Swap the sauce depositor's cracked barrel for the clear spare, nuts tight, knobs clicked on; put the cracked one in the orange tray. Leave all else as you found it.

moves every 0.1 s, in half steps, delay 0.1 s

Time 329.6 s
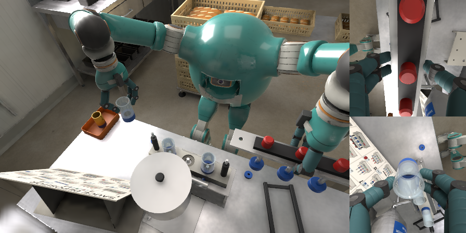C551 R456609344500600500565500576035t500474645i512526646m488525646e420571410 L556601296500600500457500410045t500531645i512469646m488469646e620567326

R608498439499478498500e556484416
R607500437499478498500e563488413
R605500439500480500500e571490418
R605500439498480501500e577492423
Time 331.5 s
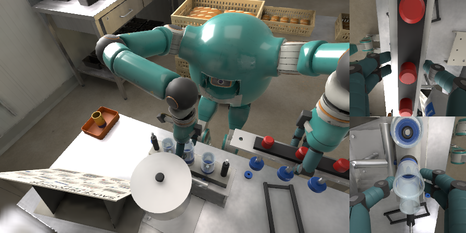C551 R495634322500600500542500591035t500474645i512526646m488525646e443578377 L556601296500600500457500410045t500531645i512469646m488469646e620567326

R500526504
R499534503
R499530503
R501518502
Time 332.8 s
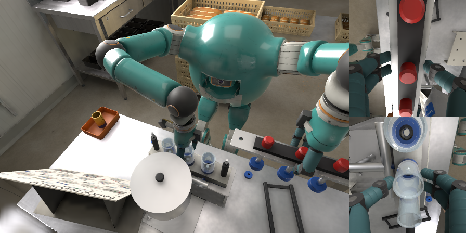C551 R495637322500600500542500591042t500470645i512529647m488529647e442581376 L556601295500600500457500410045t500531645i512469646m488469646e620567326

R493418511t500491500i500508500m500509500e504454518
R480410524t500493500m500507500 L496494505
R455438552 L474494514
R430476577 L443496526
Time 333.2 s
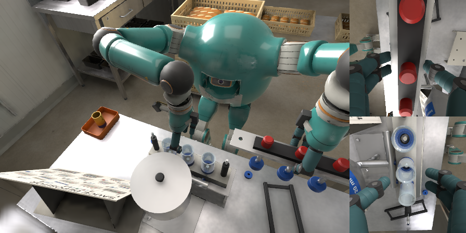C551 R488622330500600499542500591057t500462645i512536646m488537647e439573383 L553601297500600500457500410045t500531645i512469646m488469646e619567326

R417496590i500501500e420500583 L410496540
R416500593501500502500e427500591 L390494550
R418502592e433506596 L383492555
R422508589e438514600 L382494557e403474504
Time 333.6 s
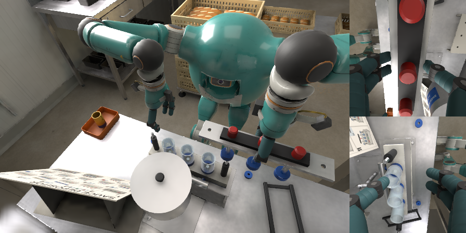C551 R470623350500600499542501591057t500462645i512536646m488537647e422574403 L529600308500600500457500410045t500531645i512469646m488469646e602563324

R426526585e445522601 L381494556e398476510
R432550576e455528594 L381494556e395482517
R451580554e468534570 L385494553e395488521
R471602532e478538540 L394498550e400494525
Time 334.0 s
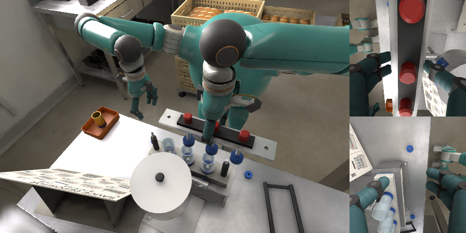C551 R458636364500600500542500591057t500462645i512537646m488537647e412580423 L503600320501600500457500410045t500531645i512469646m488469646e579559327

R488614515e484538512 L425518535e432504516
R498618504e490538495 L460542518e469514500
R502616499e492540484 L486552504e494518490
R501612497e494540480 L497552499e506518487
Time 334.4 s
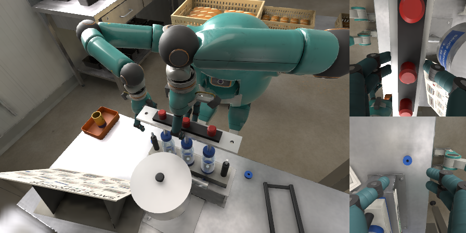C551 R457662365500600500542500591057t500462645i512537646m488537647e409588423 L495610324500600500457500410045t500531645i512469646m488469646e569561328

R502592499 L500548500e508518486
R500566500 L501546502e506516487
R500534500 L503546501e506516487
R500512500 L503546501e504516488
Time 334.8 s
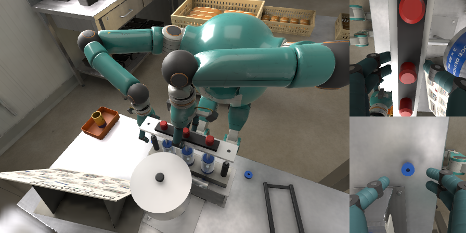C551 R456674365500600500542500591057t500462645i512537646m488537647e409594419 L495620324500600500457500410045t500531645i512469646m488469646e570565325

L502546499e503516489
L500540500
L501522502
R501498502 L501504502
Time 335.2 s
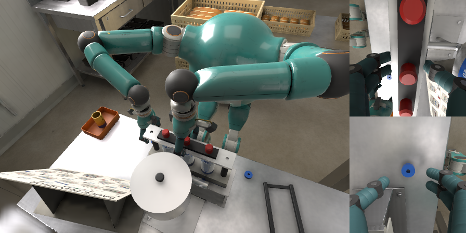C551 R457674365500600500542500591057t500462645i512537646m488537647e409594419 L495628324500600500457500410045t500531645i512469646m488469646e570568323

hold
hold
Rt500504500i500496500m500496500 L500510500
Rt500505500i500495500m500495500 L501518497
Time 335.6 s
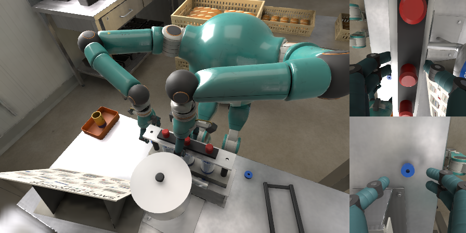C551 R457674366500600500542500591055t500464645i512535646m488536647e409594419 L495630324500600500457500410045t500531645i512469646m488469646e570569322

Rm500495500 L502516499
Rt500501500i500499500m500499500 L500510500
Rt500506499i500495499m500495499 L501504502
Rt500502500i500498500m500497500 L502500503
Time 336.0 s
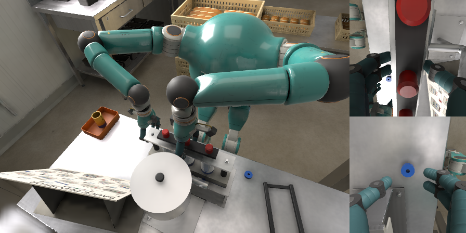C551 R457674365500600500542500591048t500467645i512532646m488532647e409594419 L495632324500600500457500410045t500531645i512469646m488469646e570570322

Rt500508499i500494499m500494499 L501500502
R500500500t500500501i500500501m500500501
L500502500
L499504498
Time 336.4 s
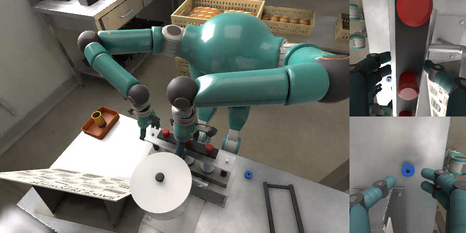C551 R457674365500600500542500591042t500471645i512530647m488530647e409594419 L495633324500600500457500410045t500531645i512469646m488469646e570570322

L500506500
Rt500499500 L500506500
hold
L501500502
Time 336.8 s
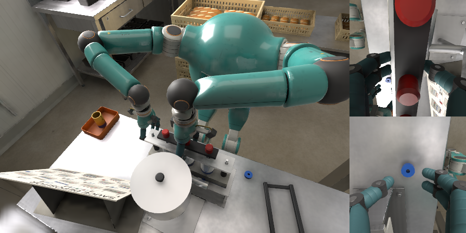C551 R457674365500600500542500591044t500469646i512530647m488530647e409594419 L495634324500600500457500410045t500531645i512469646m488469646e570571321

hold
hold
L500502500t500471490i500525492m500526491
Lt500490498i500509498m500509498
Lt500501500i500499500m500499500
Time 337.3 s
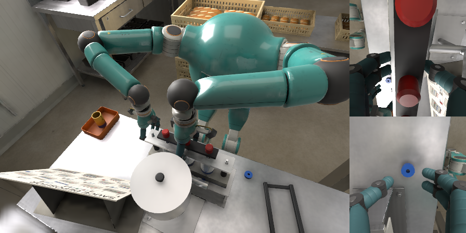C551 R457674365500600500542500591044t500469646i512530647m488530647e409594419 L495634324500600500457500410047t500533645i512468646m488469646e570571321

L500498500t500502500i500498500m500498500
L500476500t500503500i500497500m500497500
L500446500t500503500i500496500m500496500
L500412500t500504500i500495500m500495500
L510398501
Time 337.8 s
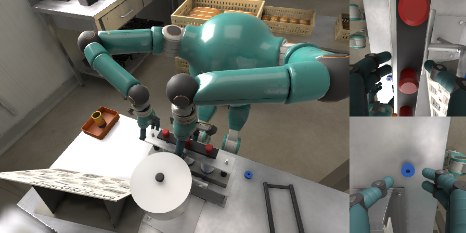C551 R457674365500600500542500591044t500469646i512530647m488530647e409594419 L495627324500600500457500410053t500536645i512465646m488465646e570567323

L547420499
L587454495e586474498
L612482494e609486493
L619496494e616498493
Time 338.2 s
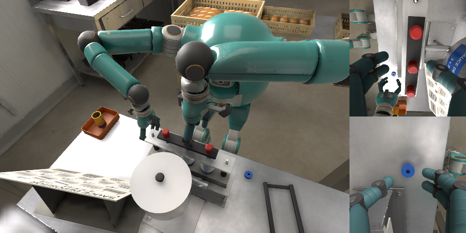C551 R457674365500600500542500591044t500469646i512530647m488530647e409594419 L511612323500600500457500410059t500538645i512462646m488462646e586561324

L619500494
L617504495502498499500
L616520496
L608538496
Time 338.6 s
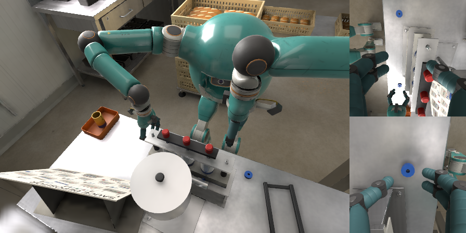C551 R457674365500600500542500591044t500469646i512530647m488530647e409594419 L534612322499600500458500409059t500538645i512462646m488462646e612565324

L585568496
L560594498e564538507
L534608498e535534499
L513614499e514534489
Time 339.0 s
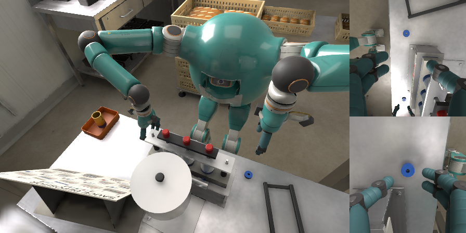C551 R457674365500600500542500591044t500469646i512530647m488530647e409594419 L551632321500600500458500409059t500538645i512462646m488462646e626573325

L503618501e500536481
L501620502e489536479
L500616500e486536478
L500610500e483538477
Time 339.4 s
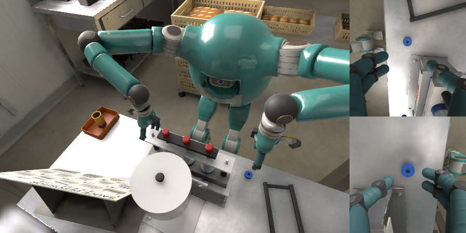C551 R457674365500600500542500591044t500469646i512530647m488530647e409594419 L552655321500600500458500409059t500538645i512462646m488462646e624581321

L500592500e483536480
L500566500e489528486
L500536500e493514493
hold
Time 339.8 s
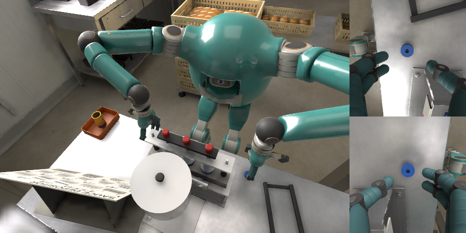C551 R457674365500600500542500591044t500469646i512530647m488530647e409594419 L552673321500600500458501409059t500538645i512462646m488462646e621587318

hold
hold
R501524497t500505500i500494500m500494500 L500522500t500495500i500505500m500505500
R502550496 L503548501
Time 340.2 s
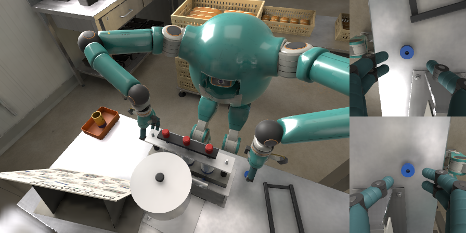C551 R457677365500600500542500591040t500471646i512528647m488528647e409595419 L552677321500600500458500409056t500537645i512464646m488464646e621588317

R502560496500502500500t500505500m500494500 L502558499i500505500
R501554497t500505500i500494500m500494500 L502552499t500495500i500505500m500505500
R499534498t500505500i500494500m500494500 L501532502t500496500i500505500m500505500
Rt500505500i500494500m500494500 L500510500t500496500i500505500
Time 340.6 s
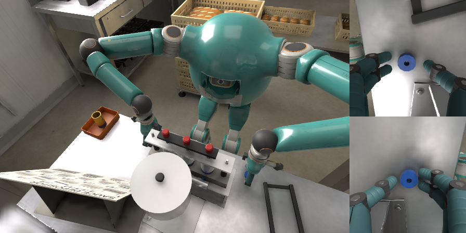C551 R457687365500600500542500591029t500476646i512522647m488522647e409600415 L552685321500600500458500409046t500532645i512469647m488469646e619593315

Rt500505500i500494500m500493500 Lt500496500i500505500m500505500
Rt500505500i500494500m500493500 Lt500496500i500505500m500505500
Rt500500499i500497499m500498499 Lt500496500i500505500
R500494500t500509496i500493497m500492496 Lt500496500i500505500m500504500
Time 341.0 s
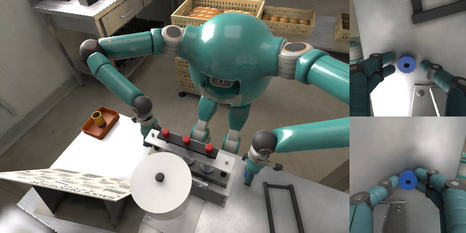C551 R457687365500600500542500591023t500478646i512518647m488518648e409600415 L552685321500600500458500409035t500527645i512475647m488474646e619593315

R500472500500496500500t500519492i500487494m500486494 Lt500496500i500505500m500504500
R500444500500494500500t500526489i500483493m500482493 Lt500496500i500505500m500504500
R501412502500492500500 Lt500496500i500505500m500504500
R501390502500490500500t500523490m500482493 Lt500496500i500505500m500504500
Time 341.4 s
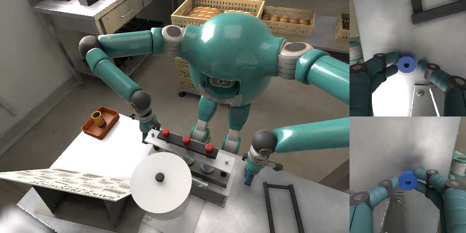C551 R457672365500600500538501592019t500481645i512517646m488517647e409595419 L552685321500600500458500409026t500522645i512480647m488479646e619593315

R501380502500490500500i500483493e506448525 Lt500496500i500505500m500504500
R500376500502490499500e508448521 L500496500t500501500i500501500m500504500
R500376500502488499500e510456515 L500472500500498500500m500504500
R500378500500488500500e513460509 L500444500500494500500t500499500i500502499m500501500
